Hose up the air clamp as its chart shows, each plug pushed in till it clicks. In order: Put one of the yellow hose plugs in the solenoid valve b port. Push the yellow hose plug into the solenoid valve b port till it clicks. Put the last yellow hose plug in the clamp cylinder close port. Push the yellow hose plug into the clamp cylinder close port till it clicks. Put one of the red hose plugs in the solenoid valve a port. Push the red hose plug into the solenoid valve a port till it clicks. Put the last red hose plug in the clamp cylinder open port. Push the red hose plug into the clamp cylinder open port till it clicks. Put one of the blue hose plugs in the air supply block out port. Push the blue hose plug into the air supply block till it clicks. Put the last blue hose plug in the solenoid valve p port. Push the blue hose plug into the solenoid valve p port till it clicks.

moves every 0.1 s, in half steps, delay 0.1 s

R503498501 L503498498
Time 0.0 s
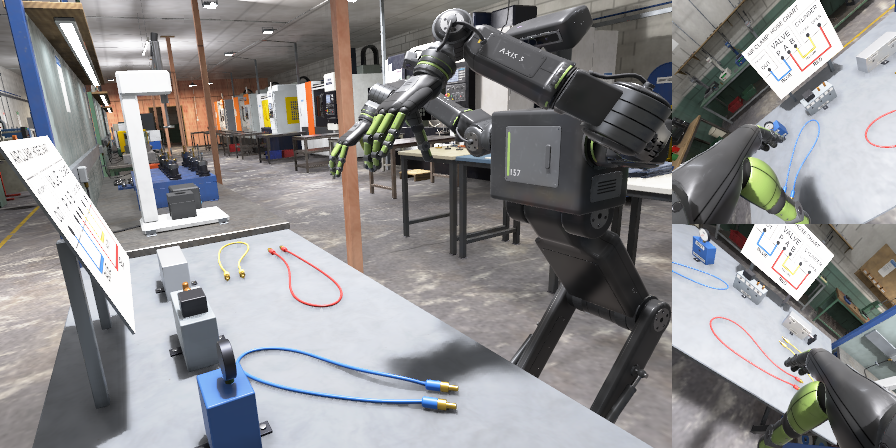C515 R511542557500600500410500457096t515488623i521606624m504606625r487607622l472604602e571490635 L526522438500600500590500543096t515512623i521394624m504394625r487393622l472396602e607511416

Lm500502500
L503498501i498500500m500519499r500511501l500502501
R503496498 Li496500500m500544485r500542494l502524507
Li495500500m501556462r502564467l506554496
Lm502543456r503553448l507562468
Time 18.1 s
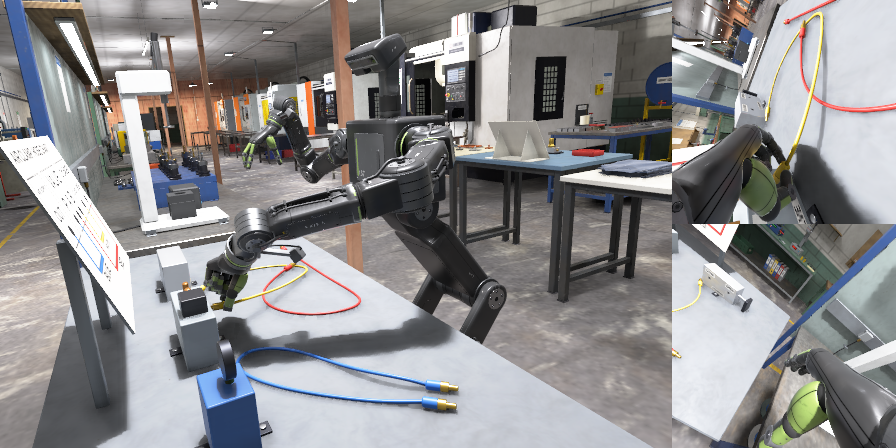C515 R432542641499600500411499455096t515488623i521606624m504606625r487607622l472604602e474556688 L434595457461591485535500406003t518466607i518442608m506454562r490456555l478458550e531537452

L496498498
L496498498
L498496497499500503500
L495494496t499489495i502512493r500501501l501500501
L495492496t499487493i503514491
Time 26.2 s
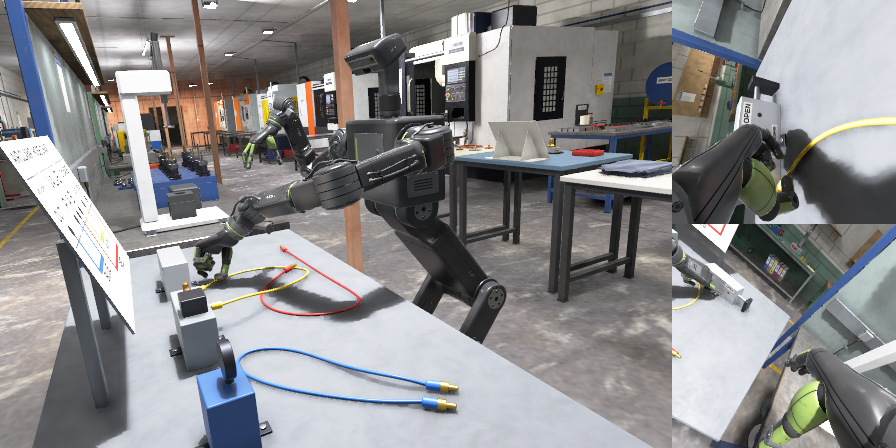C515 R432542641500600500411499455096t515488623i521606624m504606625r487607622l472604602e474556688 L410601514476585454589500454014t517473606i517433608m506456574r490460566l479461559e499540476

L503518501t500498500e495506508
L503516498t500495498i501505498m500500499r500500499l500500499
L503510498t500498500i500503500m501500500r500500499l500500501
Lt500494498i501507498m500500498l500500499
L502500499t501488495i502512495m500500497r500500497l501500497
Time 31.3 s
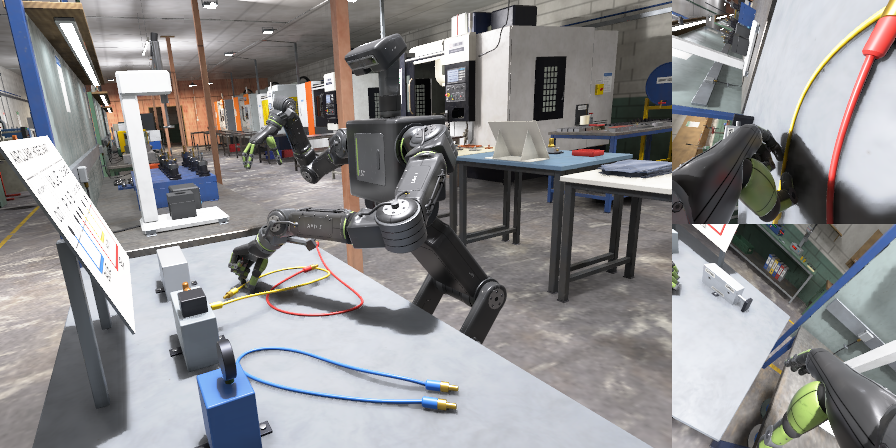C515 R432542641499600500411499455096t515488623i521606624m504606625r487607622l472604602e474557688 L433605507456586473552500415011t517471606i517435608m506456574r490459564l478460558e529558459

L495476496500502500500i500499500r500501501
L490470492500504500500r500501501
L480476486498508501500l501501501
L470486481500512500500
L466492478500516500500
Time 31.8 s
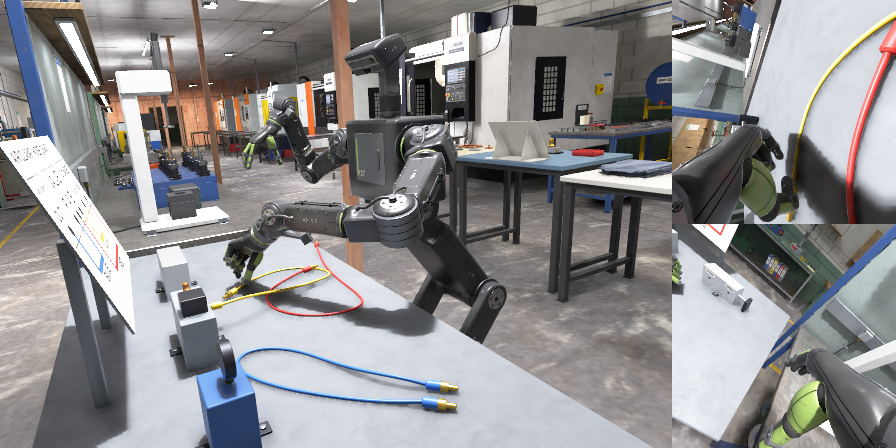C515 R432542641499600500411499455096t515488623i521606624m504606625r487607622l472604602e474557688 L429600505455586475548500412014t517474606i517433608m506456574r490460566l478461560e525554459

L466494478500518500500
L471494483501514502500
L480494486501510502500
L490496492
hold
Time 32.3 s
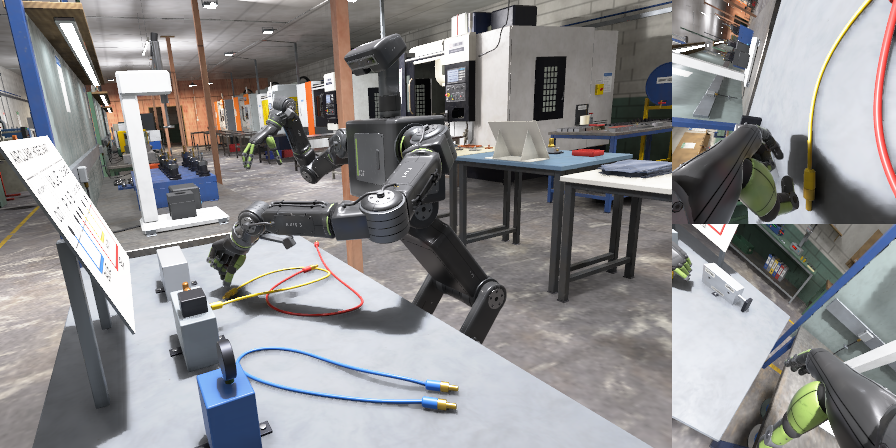C515 R432542641500600500411499455096t515488623i521606624m504606625r487607622l472604602e474557688 L421599501452586481536500407014t517474606i517433608m506456574r490460566l479461560e520553461

hold
hold
L508498498500490500500
L511498496500478500500
L514498492500464500500
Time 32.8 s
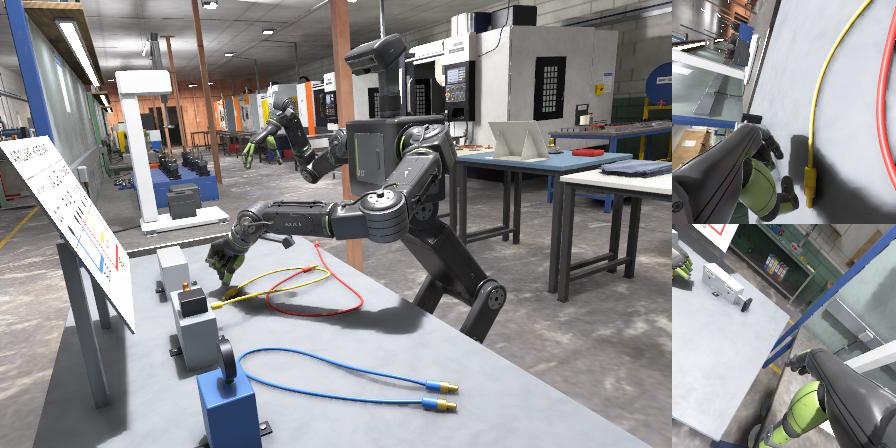C515 R432542641500600500411499455096t515488623i521606624m504606625r487607622l472604602e474557688 L421599500454586478544500410014t517474606i517433608m506456574r490460566l479461560e522553460

L515498491498454501500
L517498490498450501500
L517498490500448500500
L515498491500448500500
L515496491500450500500
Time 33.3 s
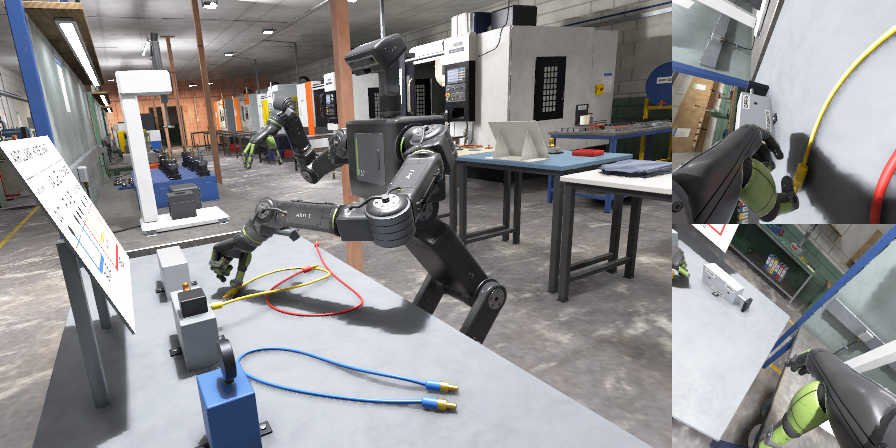C515 R432542641499600500411499455096t515488623i521606624m504606625r487607622l472604602e474557688 L426599497469585459579500439014t517474606i517433608m506456574r490460566l479461560e523557461

L513496490500460500500
L509496492500470500500
L507498496498484501500
hold
L503498501500500500500
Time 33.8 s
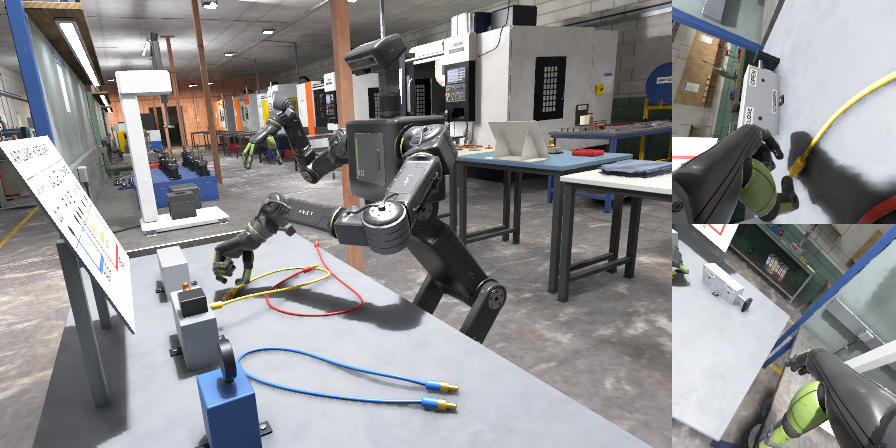C515 R432542641500600500411499455096t515488623i521606624m504606625r487607622l472604602e474556688 L428598495478585452591500459014t517474606i517433608m506456574r490460566l479461560e522560463

hold
L502498499
L503504501500498500500
L505510504
L503514505
L503514505502498499500
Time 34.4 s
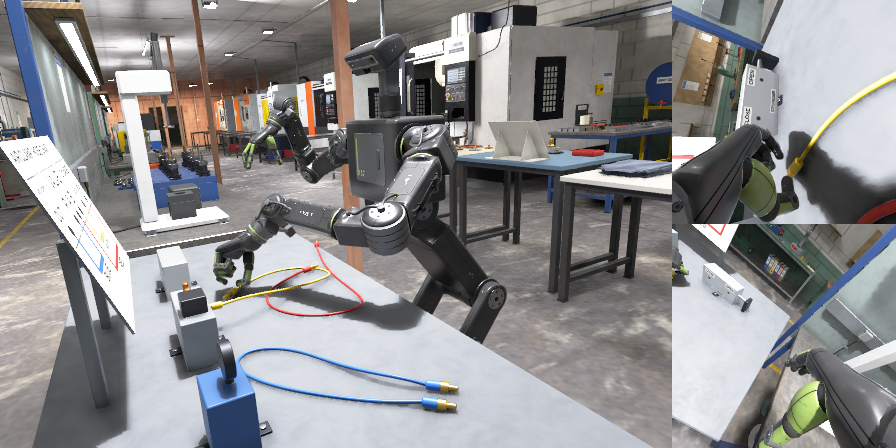C515 R432542641499600500411499455096t515488623i521606624m504606625r487607622l472604602e474556688 L428600496479585452592500460014t517474606i517433608m506456574r490460566l479461560e522561464

L504516502
L504520500500500500500t500498500
L503518498t500495498i501505498m500500499r500500499l500500499
L502512499t500497500i500503500m499500500r500501500
L502506499t500494498i501506498m500500499r500500499
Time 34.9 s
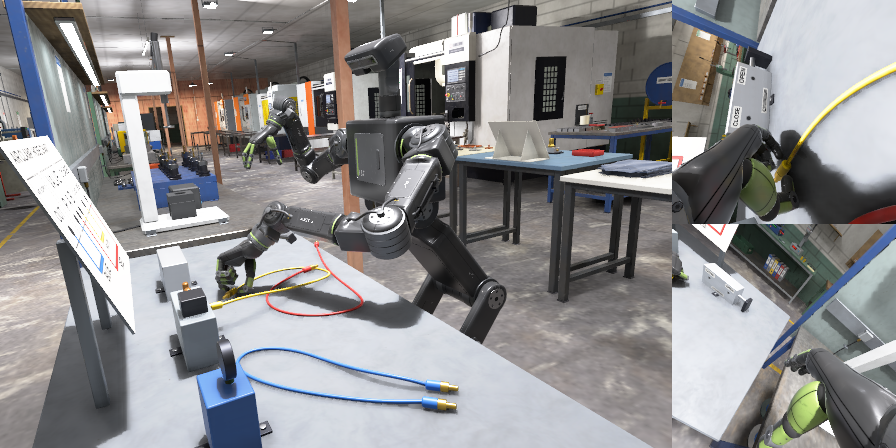C515 R432542641499600500411499455096t515488623i521606624m504606625r487607622l472604602e474556688 L428605496480586453592500461010t517471606i518435607m506456574r490460566l479461559e522563465

Lt500500501i500500501m500500501r500500501
Lt501497499i501505499m500500499r500499499
Lt501493497i502509497m500500497r500500497l501500498
Lt502485493i503515493
Lt502483492i503515492m500500497r500500497l501499497
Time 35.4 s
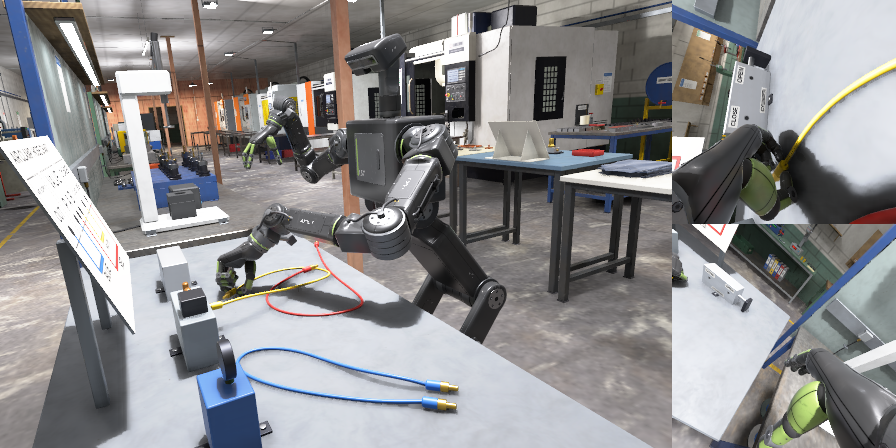C515 R432542641499600500411499455096t515488623i521606624m504606625r487607622l472604602e474556688 L428605496480586453592500460003t518466605i519440606m506456572r490460564l479461558e522563465

Lt502483492i502516491m500500497r500500497
Lt502483491i502517490m500500497l501500498
Lt501485492i503515491m500500497r500500497l500500498
Lt502484490i504517489m500500497l500500498
Lm500500497r500499497l500500498
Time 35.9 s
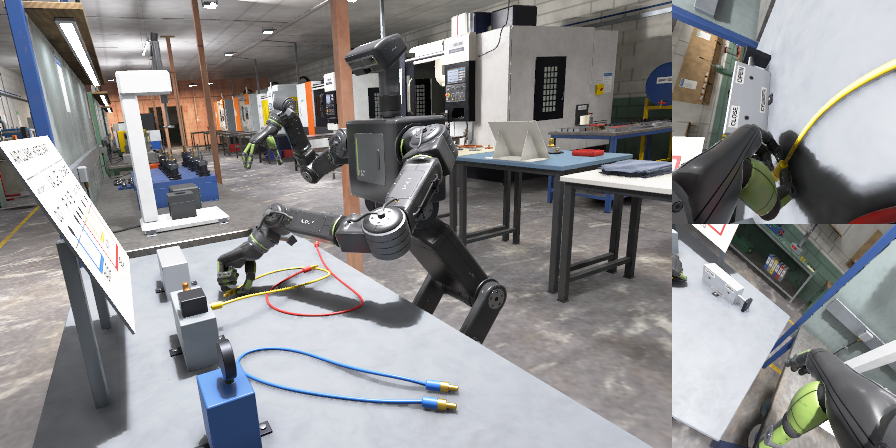C515 R432542641499600500411499455096t515488623i521606624m504606625r487607622l472604602e474556688 L428605496480586453592500461001t519464605i519440607m506456567r490460560l479461554e522563465

Lt502482489i504520488m500500497l500499498
L499496498r500499498l500499498
L496490498m500499498
L488478496500502500500t501483490i504519489r499499498l500499499
L482466497500506500500t500487493i503515491m500499498l500499499
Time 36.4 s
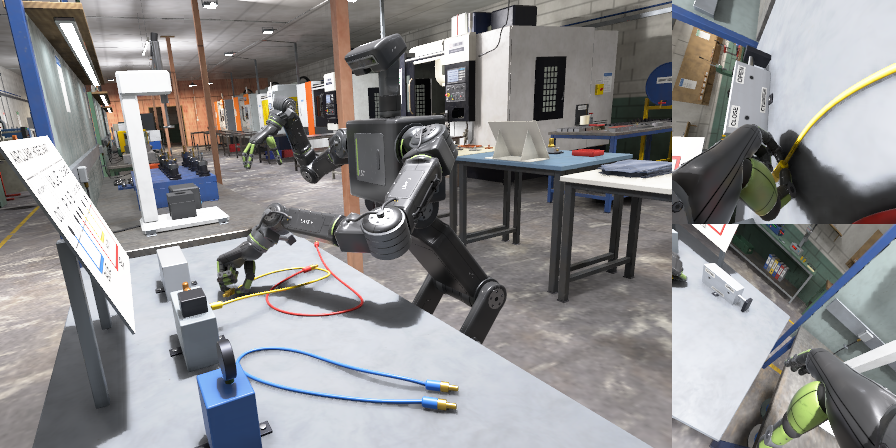C515 R432542641500600500411499455096t515488623i521606624m504606625r487607622l472604602e474556688 L428605496480586453592500460001t519464605i518441607m506456564r490459557l479459552e521562465

L477458504498512501500t500491496i502511494m500499498l500499498
L474454511498518501500t500493497i502510495r500499499l500499499
L472452515501522502500r500498499e477464497
L473452516501526502500t501491496i502511494m500500501e480464498
L476456522500530500500t501488494i502513492r500499500
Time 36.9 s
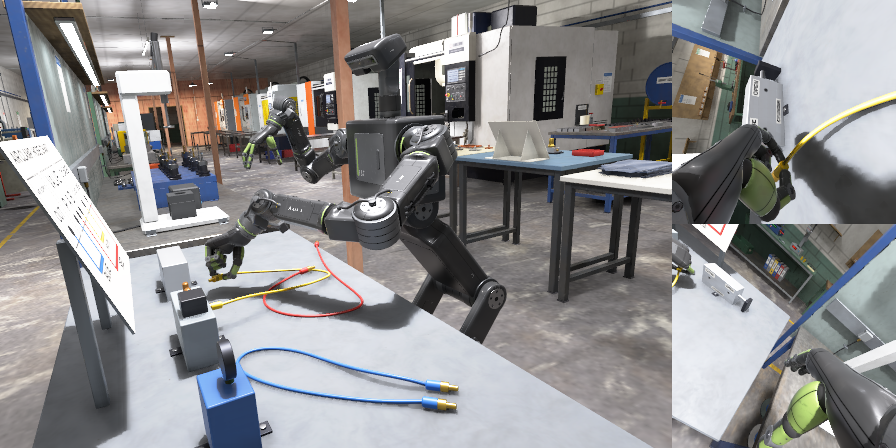C515 R432542641499600500411499455096t515488623i521606624m504606625r487607622l472604602e474556688 L420593499473585456585500447002t518465606i519441608m506455561r490457555l478458550e516554465

L477462528500534500500t502486493i503514491
L477468532501538502500t502484491i504516489
L480470533501540502500t502482490i504518488
L482472532502540499500t503480488i505520486
L482474532500538500500
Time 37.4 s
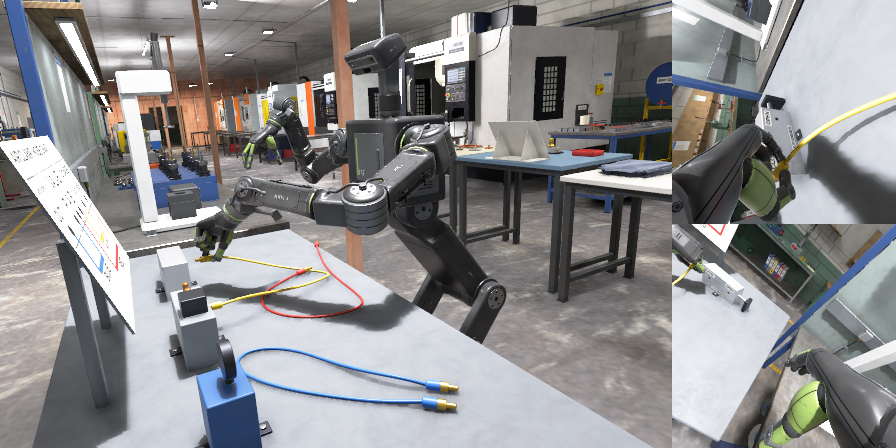C515 R432542641499600500411499455096t515488623i521606624m504606625r487607622l472604602e474557688 L413584508459586468561499421002t518465606i518441608m506455562r490457555l478458550e510548467

L487480524501530502500
L493486516501520502500
L499492505
L501494502t502484491i504517489
Lt501488494i503513492m500500499r500500499
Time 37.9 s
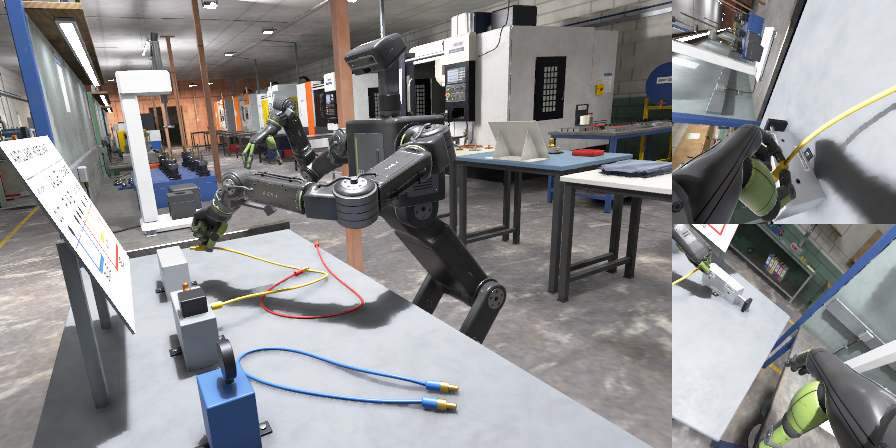C515 R432542641500600500411499455096t515488623i521606624m504606625r487607622l472604602e474556688 L409581513454585477545500411002t518465605i518441607m506455562r490457555l478458550e507547469

Lt500492497i502509495
Li502509494
L503500498
L503510498501502497500
L503522498503502493500
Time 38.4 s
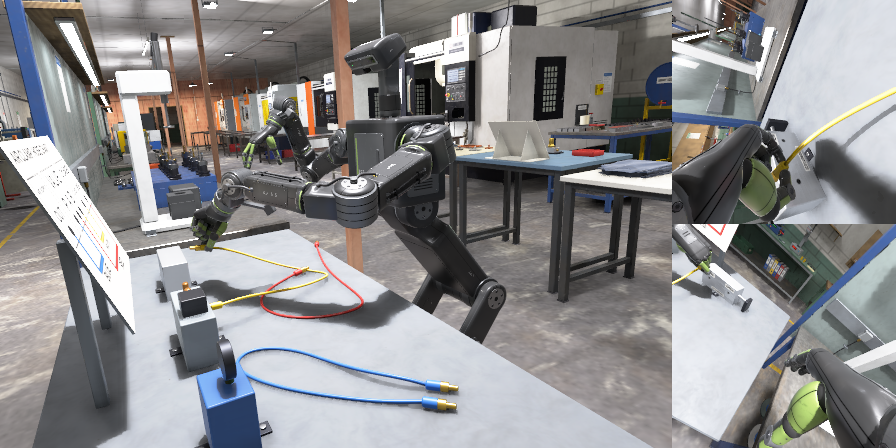C515 R432542641499600500411499455096t515488623i521606624m504606625r487607622l472604602e474556688 L409581513454586477545500411002t517465606i518441608m506455562r490457555l478458550e507547469

L501534497505504492500
L500544496504504491500
L500546496504504491500
L499542498505504492500
L499528498
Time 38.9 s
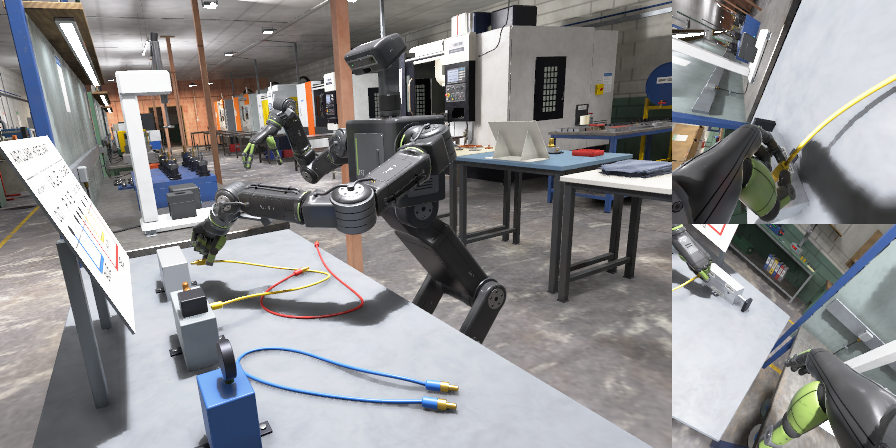C515 R432542641499600500411499455096t515488623i521606624m504606625r487607622l472604602e474556688 L409593512460590482541499409002t517465606i518441607m506455562r490457555l478458550e506552473

L501516497501500497500
L501506497
hold
hold
hold
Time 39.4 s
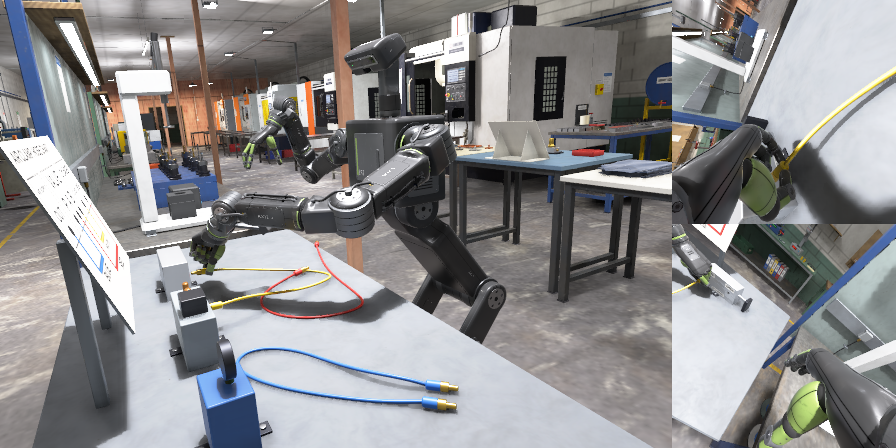C515 R432542641499600500411499455096t515488623i521606624m504606625r487607622l472604602e474557688 L409596512462591482541499409002t517465606i518441607m506455562r490457555l478458550e505553474

L502496499
L499492498499496503500
L497492499499494503500
L498494497
L498496497
L498498497
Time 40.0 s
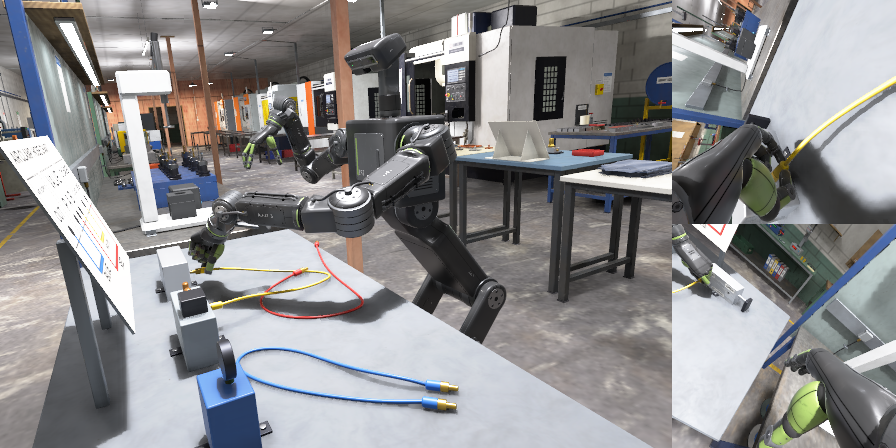C515 R432542641499600500411499455096t515488623i521606624m504606625r487607622l472604602e474557688 L408596512462590481544499410002t517465606i518441607m506455562r490457555l478458550e505553474

L498498497
L496496498
L496496498
L498496497
L497494495
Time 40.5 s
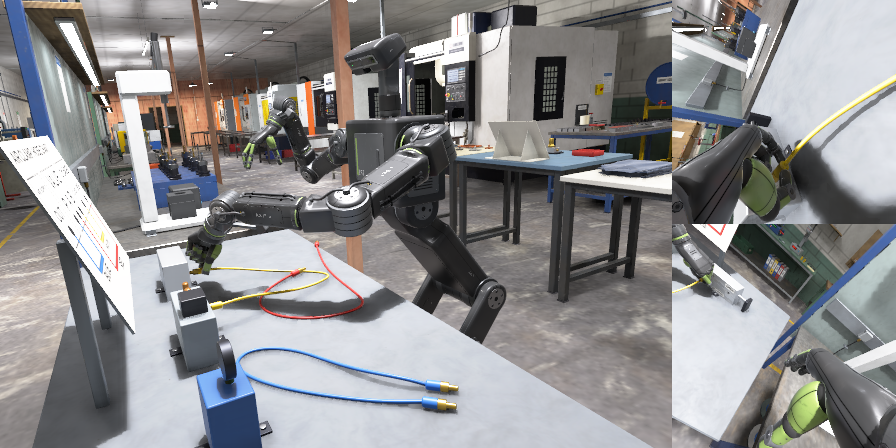C515 R432542641499600500411499455096t515488623i521606624m504606625r487607622l472604602e474556688 L406596511462590481544499410002t518465606i518441607m506455562r490457555l478458550e504552475

L495492496t501490496i502512493m500500501r500500501
L494492494t502488494i503514491
L493494492t502485493i504516490
L494496494t502483491i504517488
Lt502481490i505519487
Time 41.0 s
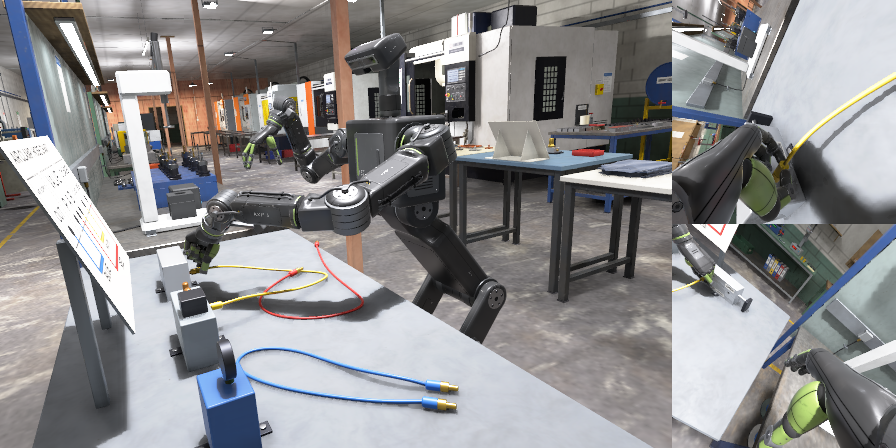C515 R432542641499600500411499455096t515488623i521606624m504606625r487607622l472604602e474556688 L405595511462591481543500410002t519465606i518441607m506455562r490457556l478458550e503552476

L499496494t502480489i505520486
Lt501481489
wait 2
L502498496t500489495i502512493
L505498497t500499500i500501500
L512498500t500502500i500498500
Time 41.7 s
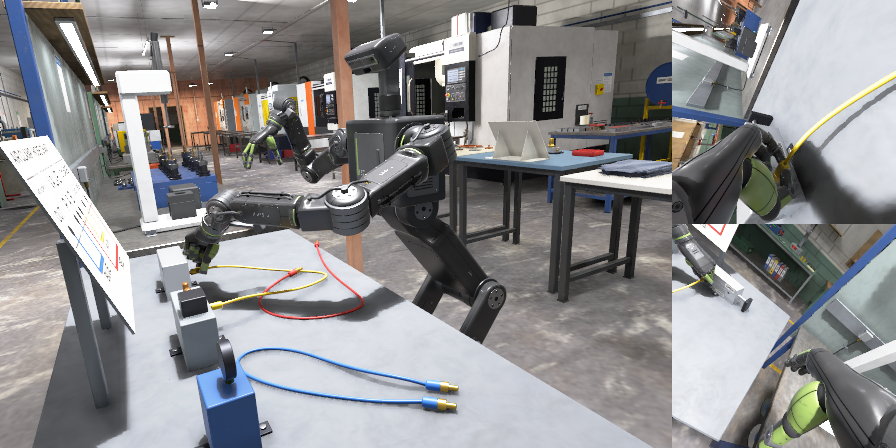C515 R432542641500600500411499455096t515488623i521606624m504606625r487607622l472604602e474556688 L405595511462590481543500410003t519465606i518441608m506455562r490457556l478458550e503552475

L519498505t501504500i500496500e509496488
L524500509t501504500
L524498509t500503500
L516498504i499498500m500501505r500502504l501502503
Lt499500500m500502507r500501503l501503504
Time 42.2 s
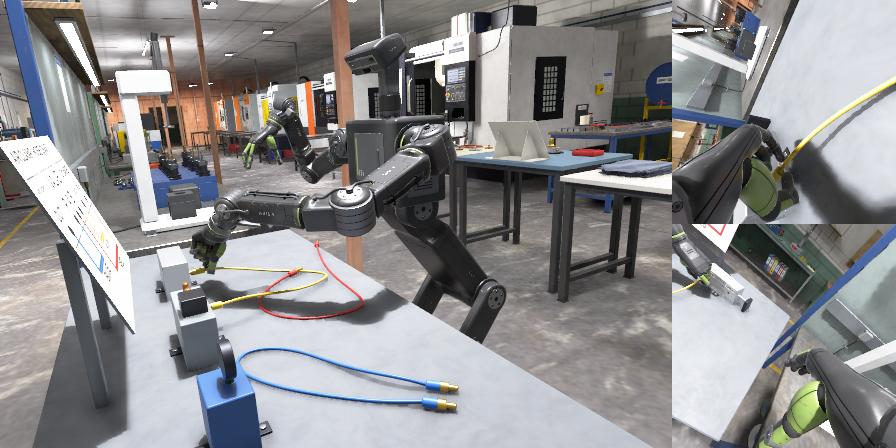C515 R433542641499600500411499455096t515488623i521606624m504606625r487607622l472604602e474556688 L410595512462590481544500410009t519470606i518437608m506455563r490457556l478458551e506552472

Lt499500500m500501508r500502507l500502504
Lt499495500i501505500m500501508r500501508l500501507
hold
Lm500500503
Li501505500
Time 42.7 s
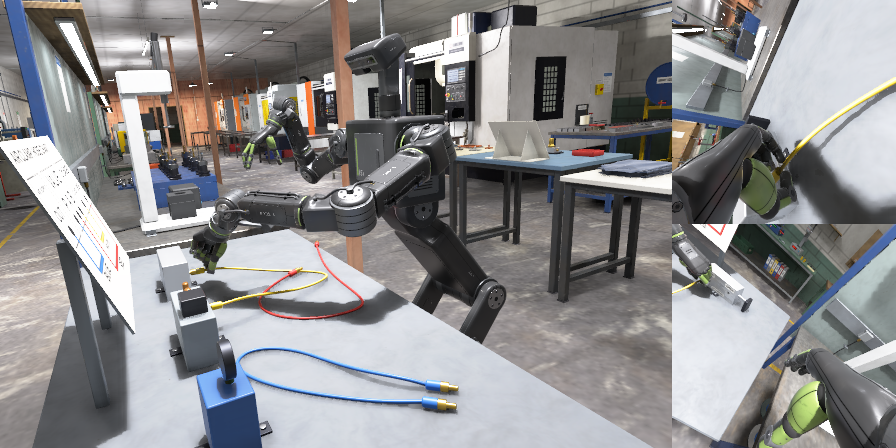C515 R432542641500600500411499455096t515488623i521606624m504606625r487607622l472604602e474556688 L409595512462590481544500410002t518466606i519441608m506457574r490459566l478461559e506552472

Lt500499500i500505500
Lt500499500i500505500
Lt500498500i500505500
Lt500497500i501505499
Lt500497500i501505499
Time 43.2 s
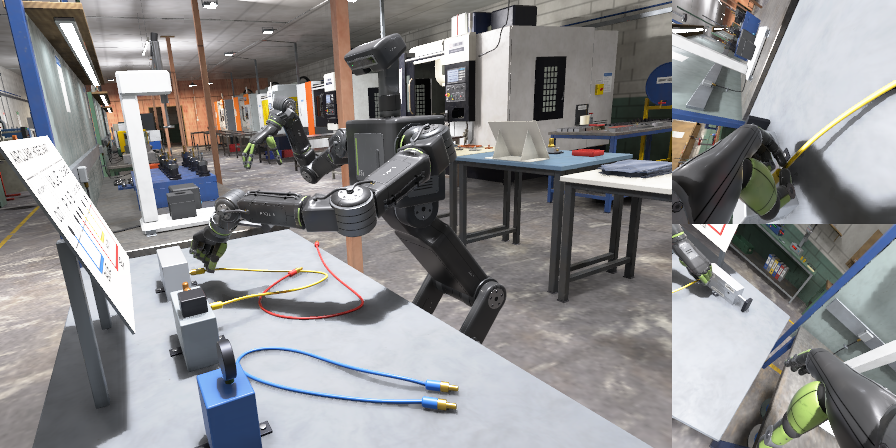C515 R432542641499600500411499455096t515488623i521606624m504606625r487607622l472604602e474556688 L409595512462590481544500410000t518464606i519446609m506457574r490459566l478461560e506552472

Lt500496500i501506498
L502498499t500496500i500501499
L499498498t500500499i500502498
L495498496t501491495i502510494m500500499r500500498l501500499
L494498494t502484489i504518488m500500497r500500497l501500497
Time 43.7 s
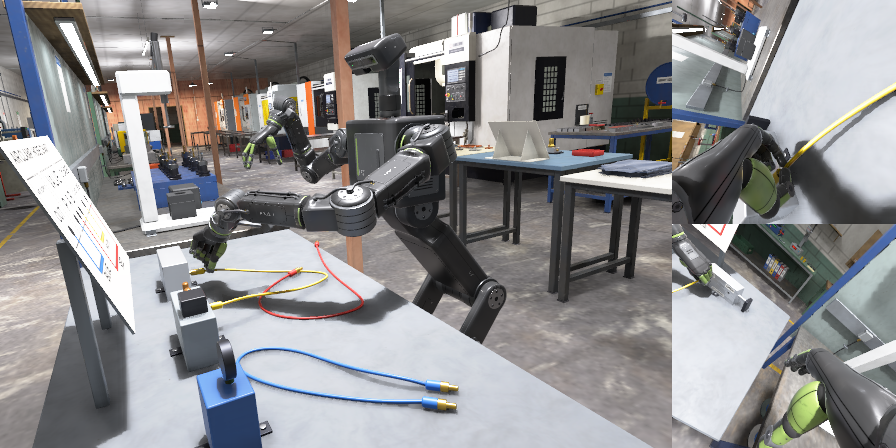C515 R433542641499600500411499455096t515488623i521606624m504606625r487607622l472604602e474556688 L409595512462590481543499410000t518463606i519447608m506457574r490459566l478461560e506552473

L491498493t503478485i505521483
L490496492m500500497r500500497
L489496490i505520484m500500497r500500497l501500498
L487496489m500500497l501499498
L487496489m500500497r500500497l501499498
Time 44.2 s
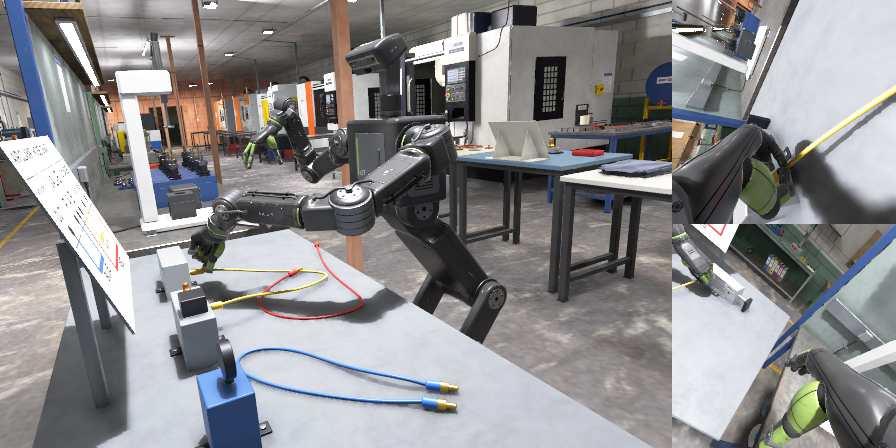C515 R433542641499600500411499455096t515488623i521606624m504606625r487607622l472604602e474556688 L408595512462591481543499410000t518462606i519448608m507457569r490459561l479460556e505552474

L486496488m500500497r500500497l500500498
L485498486m500500497l500500498
Lm500500497r500499497l500500498
Lm500500497l500499498
Lm500499498
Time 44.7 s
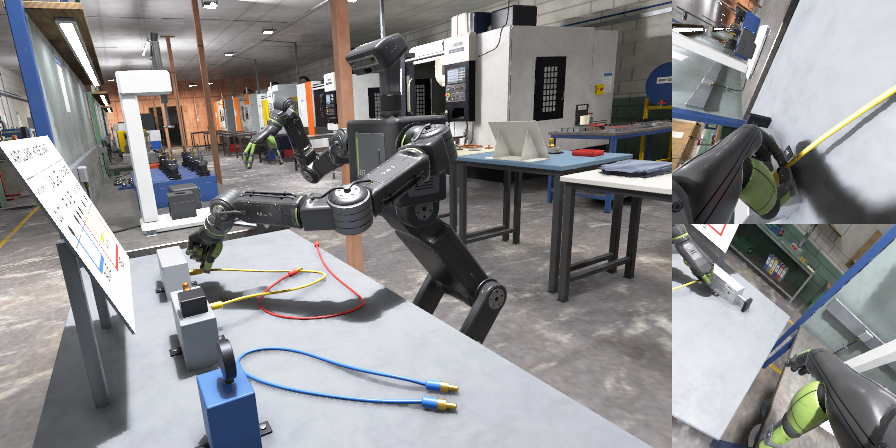C515 R433542641499600500411499455096t515488623i521606624m504606625r487607622l472604602e474556688 L407595512462591481543499410000t518462606i519448608m507456564r490459557l479459552e504552474

Lm500499498r499499498
Ll500499499
L496498493m500499499r499499499
L502498496i505520485
L502500496t501484490i503514489m500500502r500500501l500501501
L502498496t500495497i501502497m500501507r500501506l500501503
L505492497t499509500i498487499l501503506
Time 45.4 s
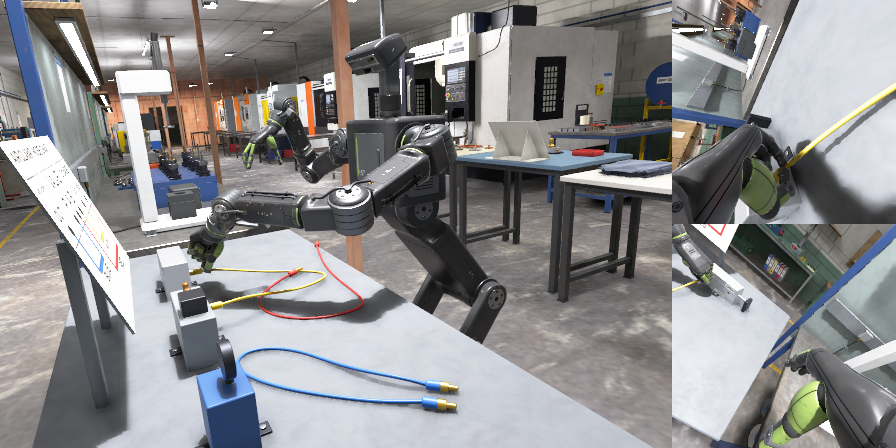C515 R432542641499600500411499455096t515488623i521606624m504606625r487607622l472604602e474556688 L408595512462590481543500410000t518462606i519447608m507455563r490458557l478459552e505552473

L510482501t499504501i499492500m500501509r500501504l501502507
L516466507t499513501i498485500r500502504
L524452513500502500500t500508501i499492500m500501504
L534446522500510500500t500506500i499495500m500500502r500501503
L541448534500522500500t500501500l500500501
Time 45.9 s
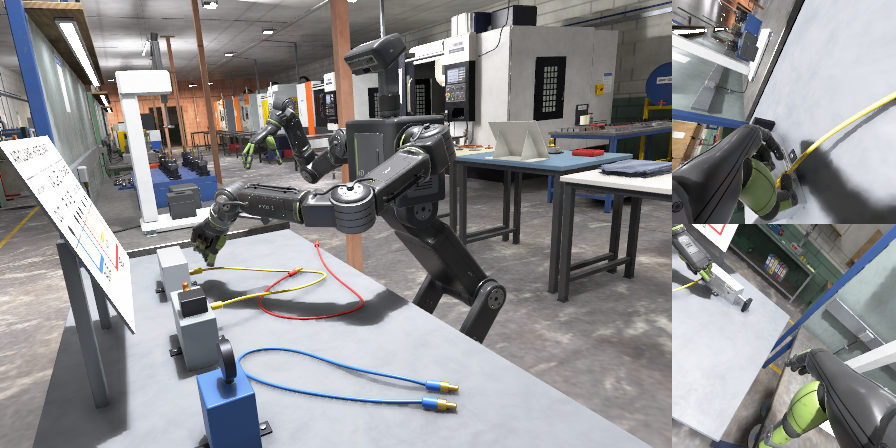C515 R432542641500600500411499455096t515488623i521606624m504606625r487607622l472604602e474556688 L411587514461590481542499409014t517474606i517432607m507457574r490461564l479461559e507548470

L547458547501536502500r500499501e505484490
L553464557499546503500r500499501
L560474564499552503500
L562484568501554502500
L563492570501554502500
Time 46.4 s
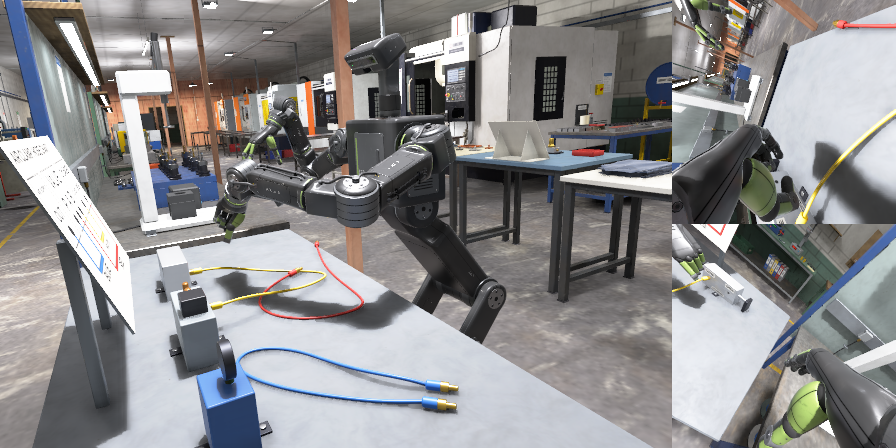C515 R432542641499600500411499455096t515488623i521606624m504606625r487607622l472604602e474557688 L425578529455589497505499400014t517474606i517432607m507457574r490460566l478461560e508547469

L561496571501554502500
L561498571501554502500
L563500570501554502500e480508521
L566498570501554502500e478506525
L564498569503554501500e475510532
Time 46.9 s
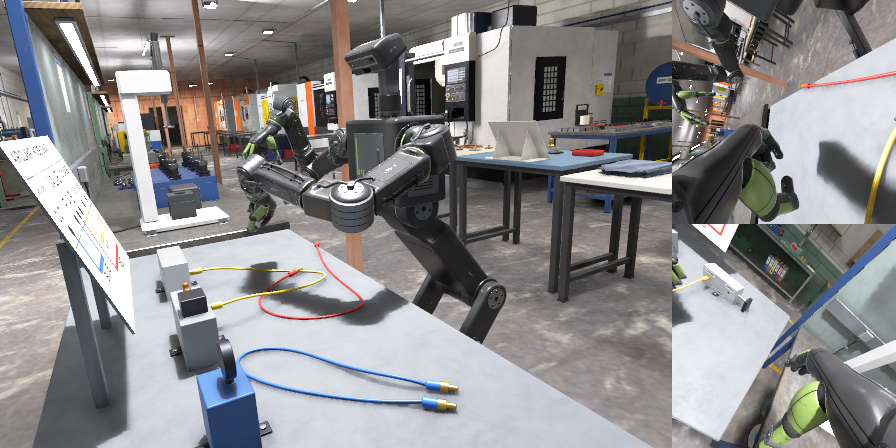C515 R432542641500600500411499455096t515488623i521606624m504606625r487607622l472604602e474556688 L442578549457588520455499411014t517474606i517432607m507457574r490460566l478461560e504550474

L563498570503554501500e471508536
L562502568503554501500e470506539
L559510567501554502500
L557522564501552502500
L556532562503552501500
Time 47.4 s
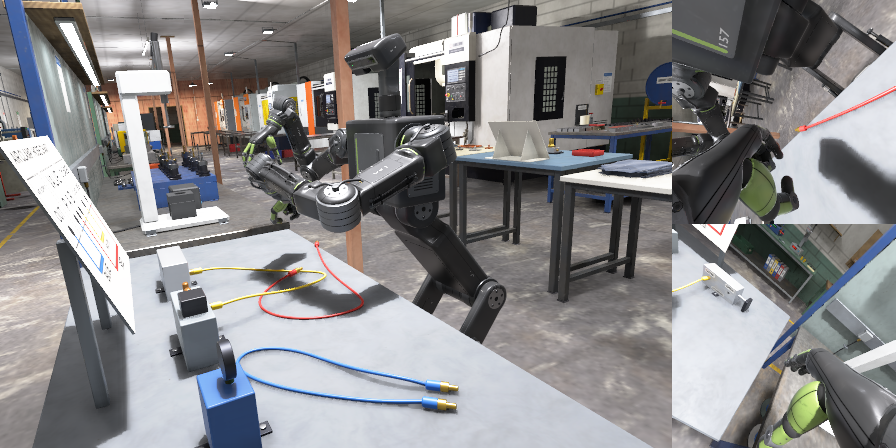C515 R432542641499600500411499455096t515488623i521606624m504606625r487607622l472604602e474556688 L459579568472587540417499444014t517474606i517432608m507457574r490460566l478461560e496553485

L554540559504552500500
L553544557503552501500
L551546554503548501500e476506557
L539546542503538501500e476486542
L528544527501526502500e481480527
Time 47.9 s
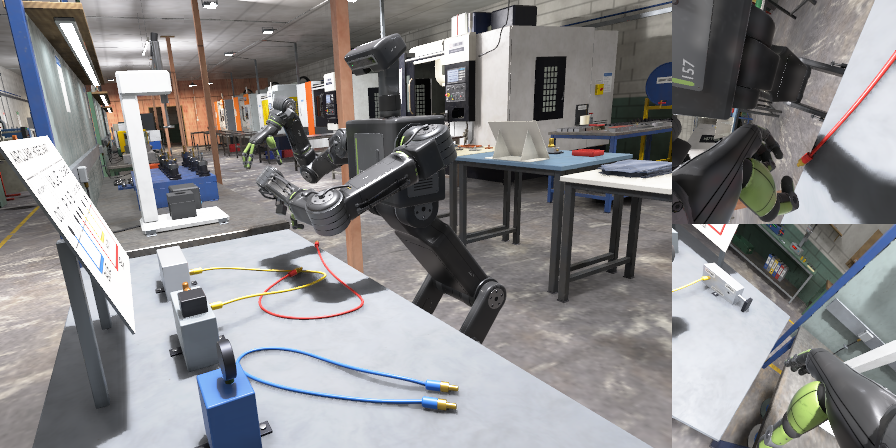C515 R432542641500600500411499455096t515488623i521606624m504606625r487607622l472604602e474556688 L474591585494586551401500488014t517474606i517432608m507457574r490460566l478461560e490556500

L516536511500514500500e490492518
L505526501e498504508
L502512499
hold
hold
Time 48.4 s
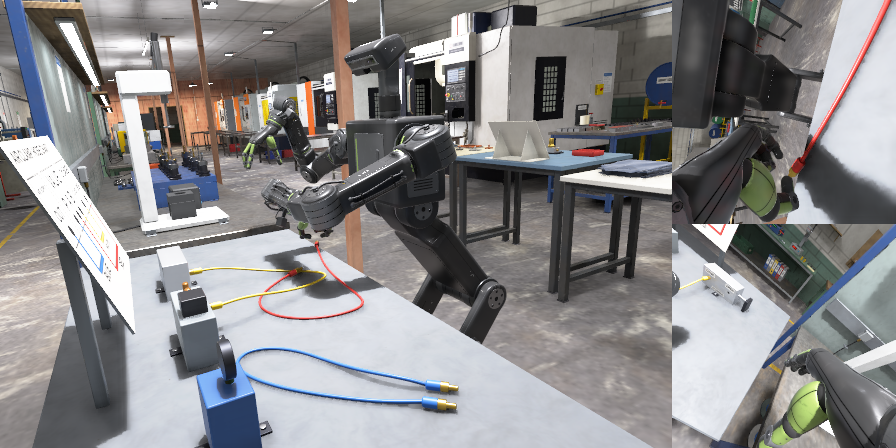C515 R432542641499600500411499455096t515488623i521606624m504606625r487607622l472604602e474556688 L476599587498586551400500497014t517474606i517432608m507457574r490460566l478461560e489556502

hold
L503502498
L503506498
L503508498
L501508497501502502500
L501510497
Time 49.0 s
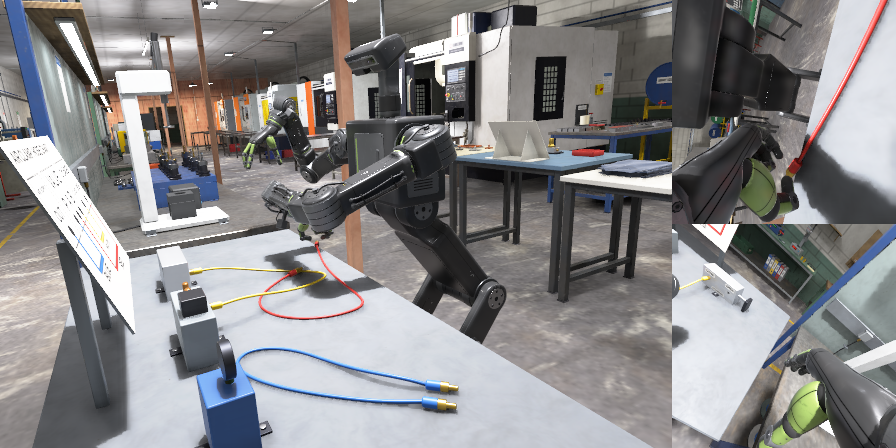C515 R432542641499600500411499455096t515488623i521606624m504606625r487607622l472604602e474556688 L476601587498586551400499498014t517474606i517432608m507457574r490460566l478461560e490557502

L503510498500502500500
L503508498
L502506499
L502506499
L503506498
